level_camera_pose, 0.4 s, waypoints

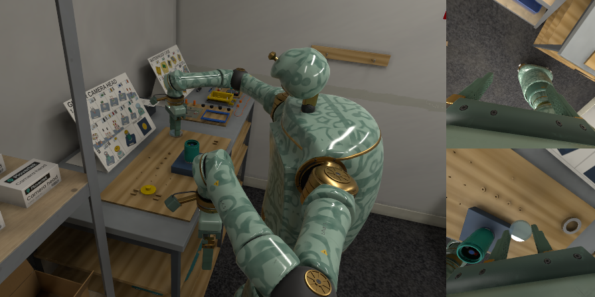R -153 602 1175, -1 100 1, -47 -1 88, 45. L 9 565 530, 0 100 0, -1 0 100, 110. Base. Camera 1586, 4 50 87, 100 -8 0
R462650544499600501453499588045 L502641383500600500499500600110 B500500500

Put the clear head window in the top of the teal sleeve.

R477640526500600501414500552039
